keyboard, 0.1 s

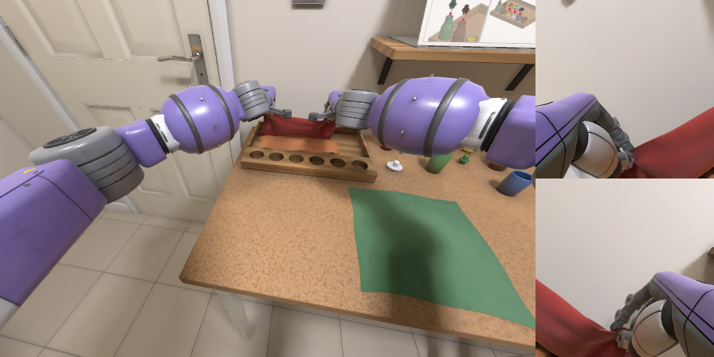R 196 261 568, 9 84 53, 14 -54 83, 0, tips 15 47 121, 26 55 125, 4 56 124, -12 51 122. L 7 258 601, 9 84 53, -14 54 -83, 0, tips 17 -46 122, 20 -59 126, 4 -54 124, -13 -50 122. Base. Head 8 42. Camera 361, 0 67 74, 100 0 0

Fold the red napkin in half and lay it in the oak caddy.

R> a1 s5 k1 L> r1 s5 k1
